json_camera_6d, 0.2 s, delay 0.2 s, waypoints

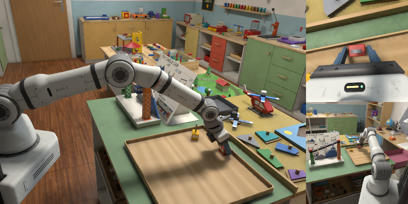R 308 198 1081, 43 75 50, 28 42 -86, 58. Base. Camera 668, 4 -90 -43
{"arm": {"position": [0.308, 0.198, 1.081], "rotation": [0.860, -0.509, 0.034, 0.281, 0.418, -0.864], "gripper": 0.058}, "base": [0.000, 0.000, 0.000]}

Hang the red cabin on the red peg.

{"arm": {"position": [0.310, 0.202, 1.083], "rotation": [0.859, -0.510, 0.035, 0.289, 0.429, -0.856], "gripper": 0.018}, "base": [0.000, 0.000, -0.001]}
